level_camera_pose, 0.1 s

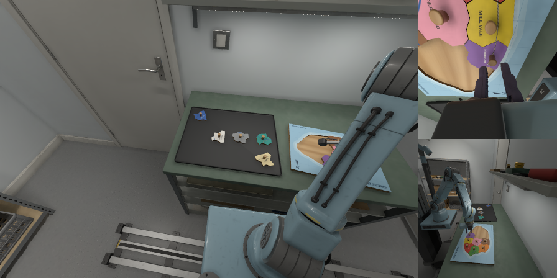R 536 582 347, 0 100 0, 0 0 -100, 22. Base. Camera 638, 0 79 61, 100 0 0
R634645337500600500500500400022 B500500500

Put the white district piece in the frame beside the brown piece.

R624640340500600500497500400022
